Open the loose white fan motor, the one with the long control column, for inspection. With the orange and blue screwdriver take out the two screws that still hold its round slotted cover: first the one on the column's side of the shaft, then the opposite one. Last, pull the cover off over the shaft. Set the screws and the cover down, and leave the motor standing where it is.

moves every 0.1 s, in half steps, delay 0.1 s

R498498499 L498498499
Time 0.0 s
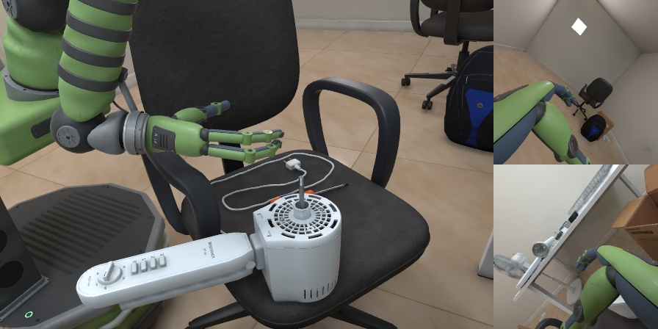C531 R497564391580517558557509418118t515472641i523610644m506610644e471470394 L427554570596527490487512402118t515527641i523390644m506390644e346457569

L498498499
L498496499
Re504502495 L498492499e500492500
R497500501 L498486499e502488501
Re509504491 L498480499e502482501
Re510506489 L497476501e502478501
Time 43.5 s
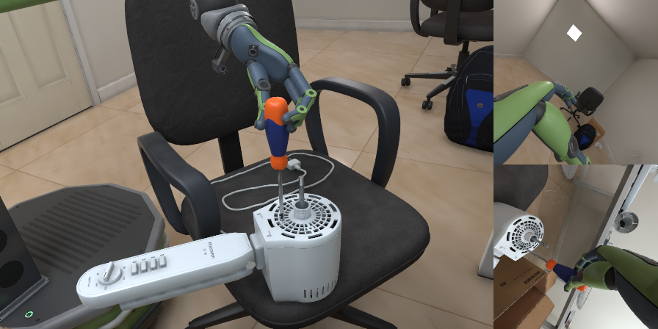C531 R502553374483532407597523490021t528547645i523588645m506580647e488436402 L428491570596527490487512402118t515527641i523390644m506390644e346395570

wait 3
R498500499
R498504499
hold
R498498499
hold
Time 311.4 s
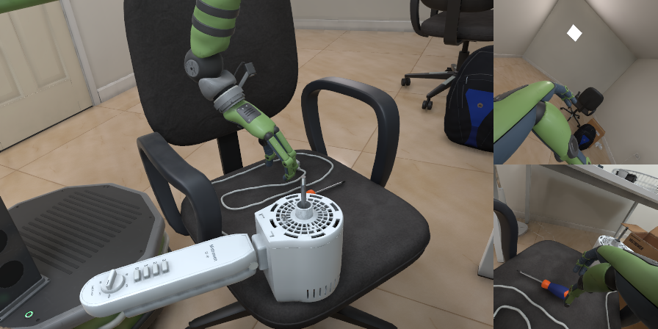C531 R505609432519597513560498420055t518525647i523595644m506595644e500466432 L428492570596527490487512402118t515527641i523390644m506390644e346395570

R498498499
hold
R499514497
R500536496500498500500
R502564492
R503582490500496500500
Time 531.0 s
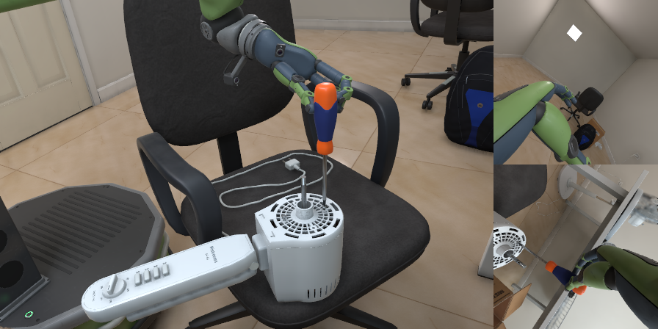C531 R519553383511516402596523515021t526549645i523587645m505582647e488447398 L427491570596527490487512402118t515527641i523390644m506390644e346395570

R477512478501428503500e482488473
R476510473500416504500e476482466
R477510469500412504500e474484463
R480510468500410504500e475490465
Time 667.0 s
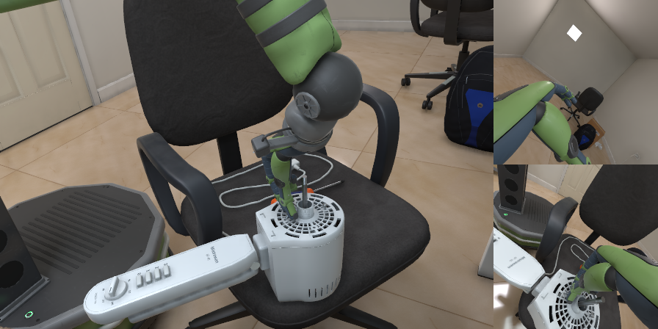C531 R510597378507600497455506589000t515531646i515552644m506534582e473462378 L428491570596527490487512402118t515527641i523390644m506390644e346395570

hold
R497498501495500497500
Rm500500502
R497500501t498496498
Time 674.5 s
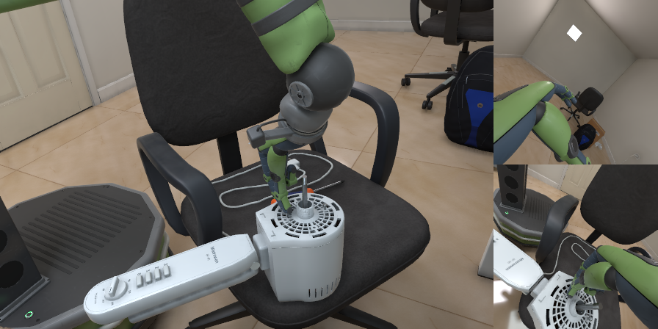C531 R510597380509599494455510589000t518540645i517552645m502534573e474458379 L428491570596527490487512402118t515527641i523390644m506390644e346395570

R495488502504500502500t499483499i501505500m498499504
R493486505507500504500t498482499i500507500m499500505
R493490505511500505500t499486499m499500503
R493494505511502505500t498491499m499500503
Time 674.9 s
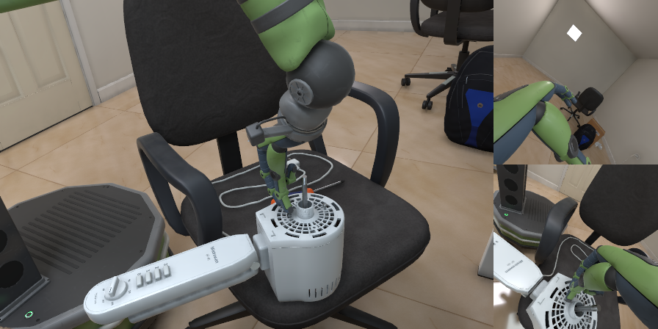C531 R509595380508600495455508589000t517533646i519557645m500533577e474457379 L428491570596527490487512402118t515527641i523390644m506390644e346395570

Rt499494499m499500503
Rt499496499i500499500
hold
Rt499497500
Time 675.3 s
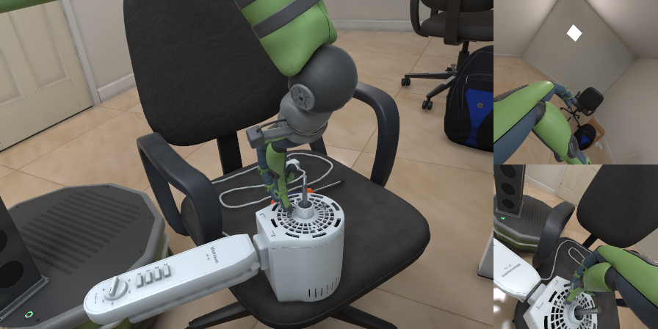C531 R509595381505600500456503590001t516530646i519560646m499532579e473459378 L428491570596527490487512402118t515527641i523390644m506390644e346395570

Ri500499500
R499498502t499498500m499501501
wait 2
R497496501
R496492503i500498500
R493490505t499500500m499501501
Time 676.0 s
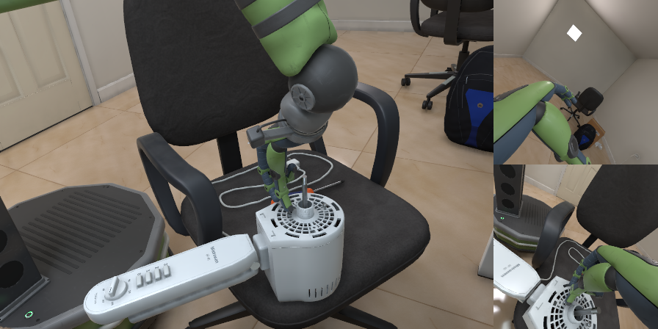C531 R509595381505600500456503590003t516528646i520561646m499532580e473459378 L428491570596527490487512402118t515527641i523390644m506390644e346395570

R491488509
R490490511
R490490511i500499499
hold
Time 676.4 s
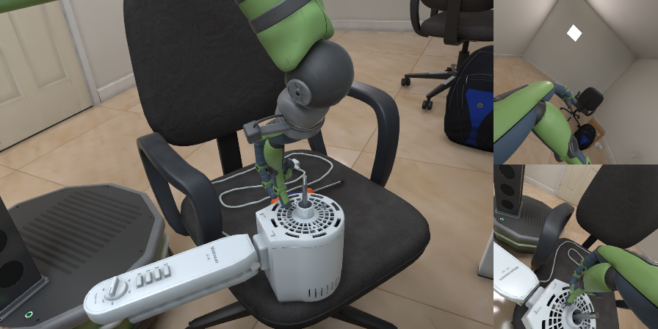C531 R508594382505600499456503590003t515528646i520560646m499532580e473457378 L428491570596527490487512402118t515527641i523390644m506390644e346395570

hold
Ri500499500
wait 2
Rt500495500i500504500
Rt500489500i500510499
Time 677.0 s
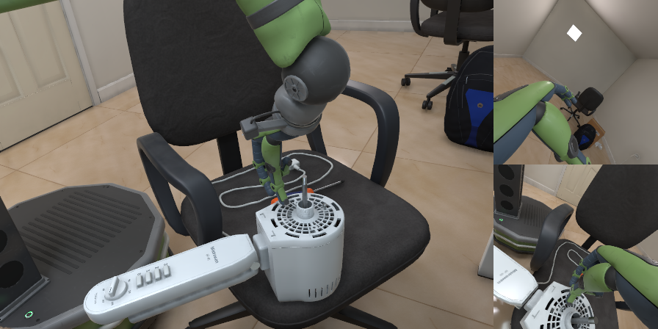C531 R507593383505600500456503590003t515528646i521560646m499533580e473456378 L428491570596527490487512402118t515527641i523390644m506390644e346395570

Rt500484500i501514500
Rt500482499i501516500
Rt500481498i499516500m500500501
Rt500481497i497516499m502500501
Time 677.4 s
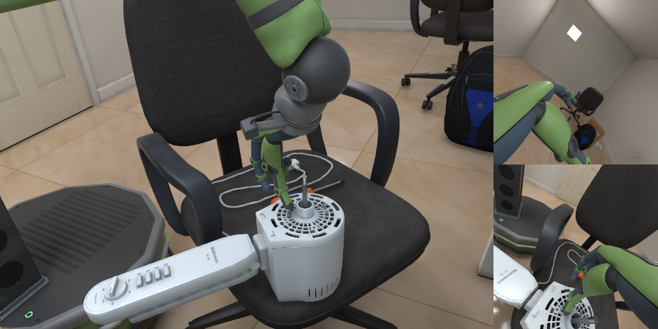C531 R507593383505600500456503590029t515511646i522577646m499533580e473456378 L428491570596527490487512402118t515527641i523390644m506390644e346395570

Rt500481497i496516499
Rt500483500i497516499m503500500
Rt500482499i498516500
Rt500481496i499515499m502500500
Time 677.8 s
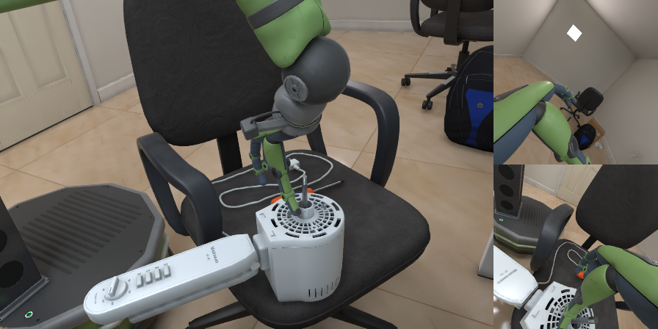C531 R507593383505600500456503590061t515489645i517598645m502533581e473456378 L428491570596527490487512402118t515527641i523390644m506390644e346395570

Rt500487496i499507499m503501500
R498498499501502498500t500507499i499492499
R497496496501508498500m502500500
R498496495501514498500t500513500i499489500m501500500
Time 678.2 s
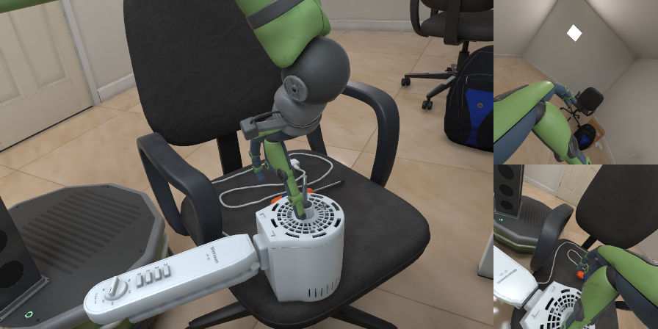C531 R507593383506600500456503590071t515481643i516602644m505534581e473456378 L428491570596527490487512402118t515527641i523390644m506390644e346395570

R497496492501520498500t500510501i500489500m501500500
R498496490502524496500t500510501i500488500
R498496490502528496500i500488500m501500500
R498494490502530496500i499488500
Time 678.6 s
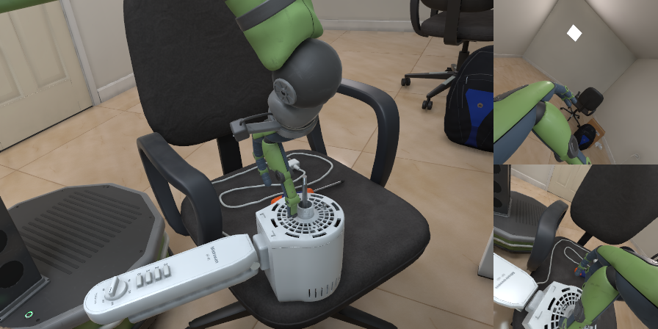C531 R507593382506600499464503593053t515493644i516590644m506534581e471455376 L428491570596527490487512402118t515527641i523390644m506390644e346395570

R499494488502530496500i499488500
R499494488502530496500i500488500
R499496488502530496500t500492503i500488500
R503498490502530496500t500489500i500488500
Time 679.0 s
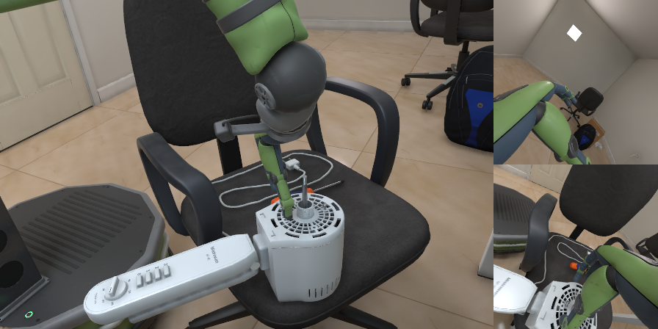C531 R507592380508600499482502598041t515497644i515573644m506534581e467454372 L427491570596527490487512402118t515527641i523390644m506390644e346395570

R503500488502532496500t500490499i500488500
R505500489502530496500i500488500
R505500489502530496500t500508502i501494498m500500499
R504500491502526496500t500528504i502481491m500500496
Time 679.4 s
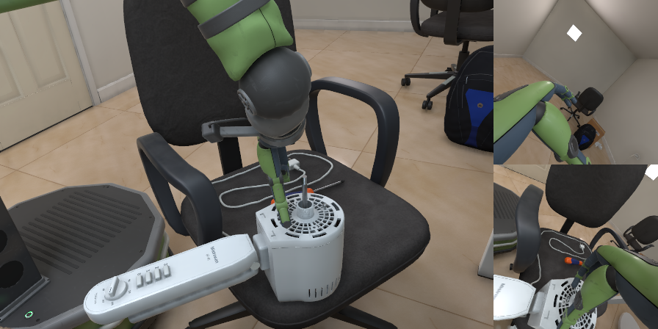C531 R508592378509600498499502600045t515485644i515558644m506533581e463454369 L428491570596527490487512402118t515527641i523390644m506390644e346395570

R504500493502524496500t500506499i500498500m500500501
R504500493502522496500t500503498m500500501
R503500495502520496500t500497498
R503500495501516498500t500506500m500500501
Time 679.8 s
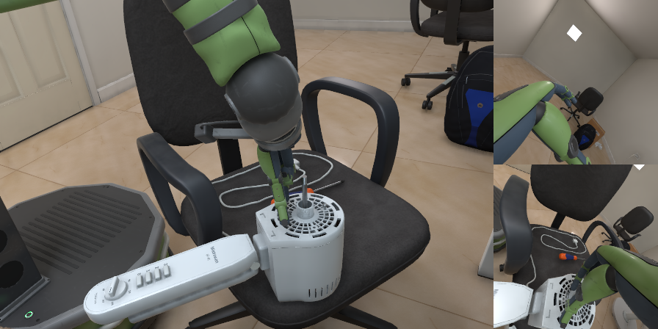C531 R509593377511599498513501599032t515497645i516554643m507533580e460454367 L427491570596527490487512402118t515527641i523390644m506390644e346395570

R501500494501514498500t500511501
Rt500512501
Rt500512501
Rt499512501
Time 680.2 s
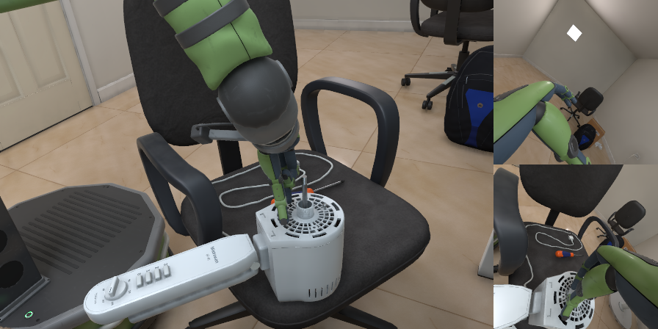C531 R510593376511599498520500598022t516508646i515555644m506534581e458455365 L427491570596527490487512402118t515527641i523390644m506390644e346395570

Rt499512500
Rt498512500
Rt499512500
Rt498502500i500496499m500499497
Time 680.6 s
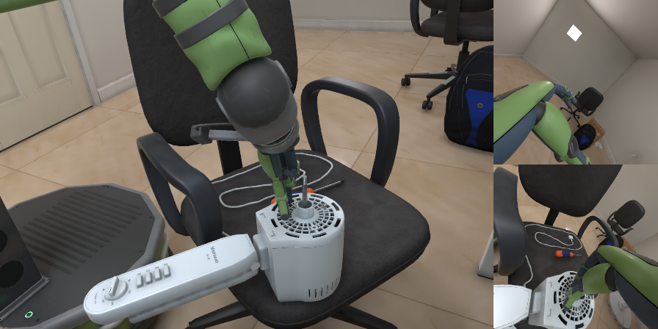C531 R510593376512599498520500598009t516521647i515555644m506535581e458455365 L427491570596527490487512402118t515527641i523390644m506390644e346395570

Rt499501500m500500496
Rt499504499i499500500m500499501
Rt499504500i500499500m500499500
Rt499502499i500502501m500499502
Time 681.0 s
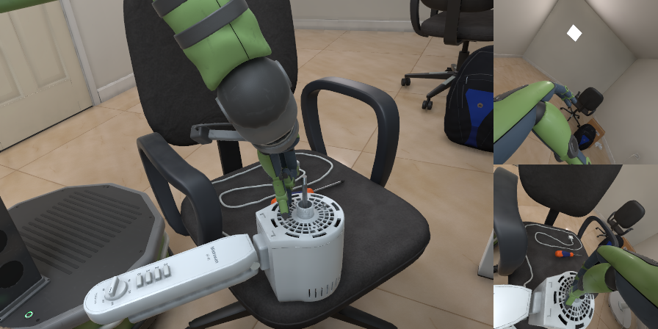C531 R510593376512599498520500598005t516523647i515552643m506535579e457455365 L427491570596527490487512402118t515527641i523390644m506390644e346395570

Rt499501499i500499500
Rt499502499i500502500m500499502
R499504502
R501508503
R500514504
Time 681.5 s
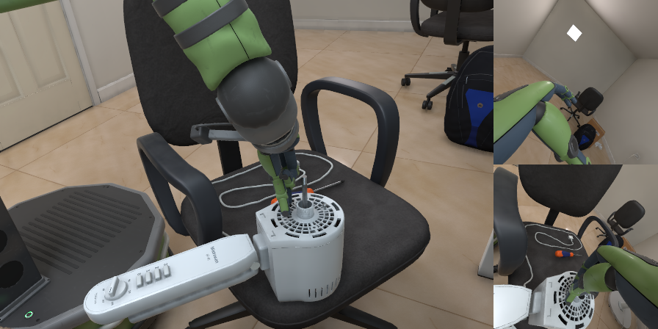C531 R510593376512599498520500598001t517529646i516554643m506534581e458455365 L427491570596527490487512402118t515527641i523390644m506390644e346395570

R500514504
R498514504
R499510502
R499506502
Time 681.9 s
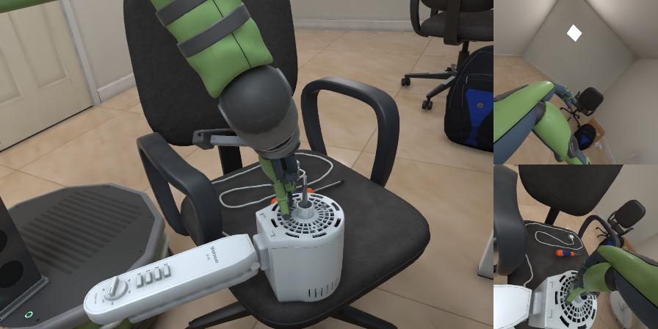C531 R510596377512599498520500598000t517529646i516555643m506534581e458457365 L428491570596527490487512402118t515527641i523390644m506390644e346395570

R500504500
hold
Rt498498499
Rt498497499
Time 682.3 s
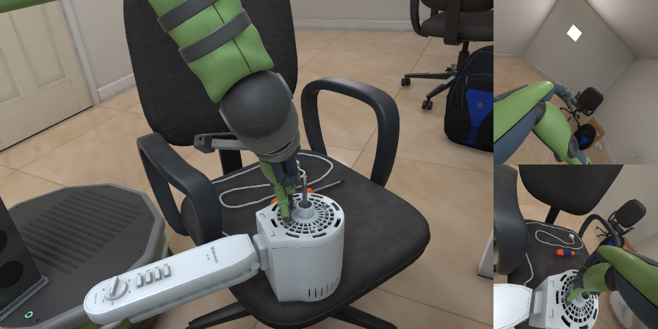C531 R510597377512599498520500598000t517529646i516555643m506534581e458458365 L427491570596527490487512402118t515527641i523390644m506390644e346395570

hold
Rt497497499
Rt497497499m500500501
hold
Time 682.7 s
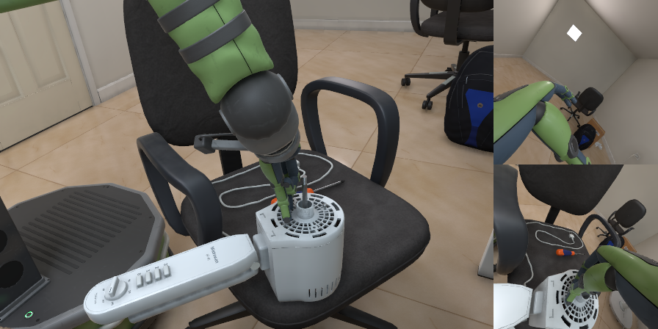C531 R510597377512599498520500598000t516529646i516555643m506534581e458459365 L427491570596527490487512402118t515527641i523390644m506390644e346395570

Rt499498498
Rt500498498
R497498501
R497496501
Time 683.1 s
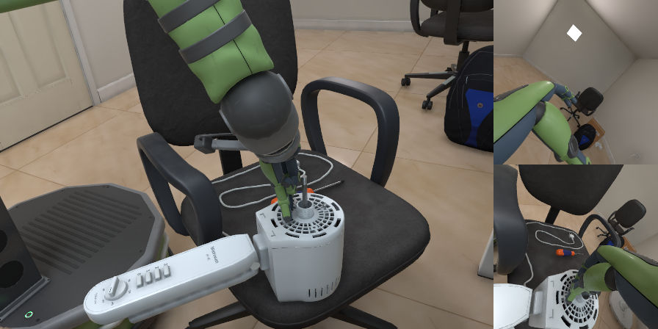C531 R510597377512599498520500598000t516531646i516555643m506535582e458459365 L427491570596527490487512402118t515527641i523390644m506390644e346395570

R499496502t498494499
R499494502t498493499
R501494503t498494499
R500492504t499496499
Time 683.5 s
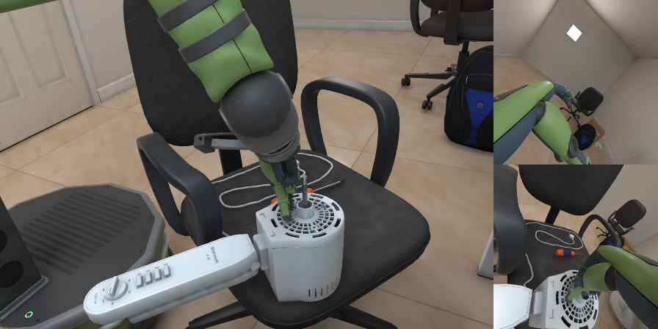C531 R510597377512599498520500598000t517531646i516555643m506534582e458458365 L427491570596527490487512402118t515527641i523390644m506390644e346395570

hold
R498492504
R499494502
R499494502
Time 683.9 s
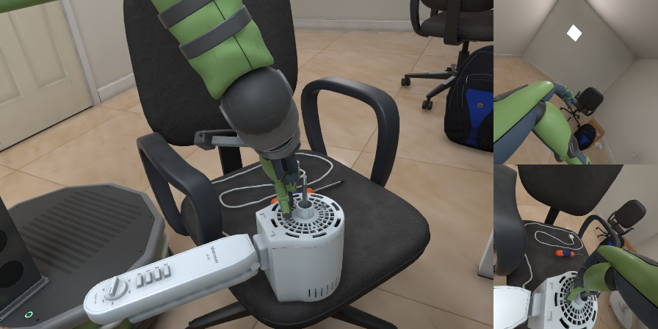C531 R510596378512599498520500598000t517531646i516555643m506534582e458458366 L427491570596527490487512402118t515527641i523390644m506390644e346395570

R500494504
R500494504
hold
hold
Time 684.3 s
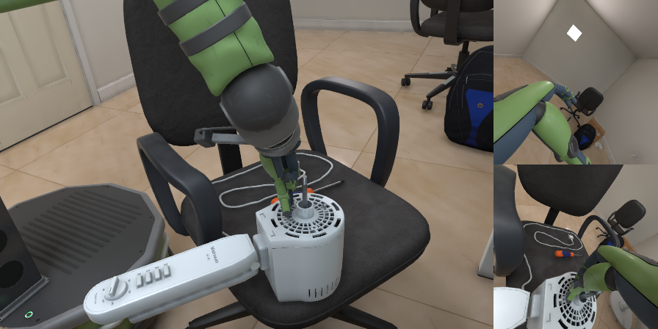C531 R510595378512599498520500598000t517531646i516555643m506534582e458457366 L427491570596527490487512402118t515527641i523390644m506390644e346395570

hold
R498496499
R497494496
R496490494
R495490491
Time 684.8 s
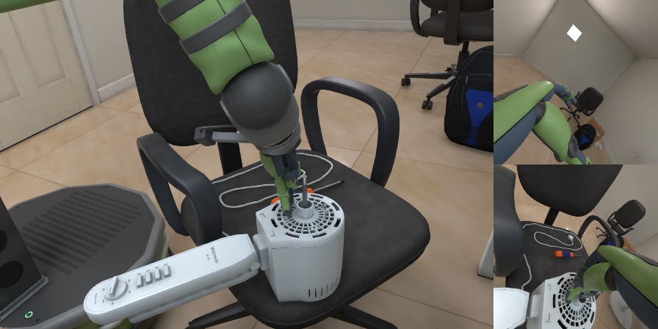C531 R510595378512599498520500598000t517531646i516555643m506534582e458456366 L428491570596527490487512402118t515527641i523390644m506390644e346395570

R495488488
R495490488
R496490489
R497492492
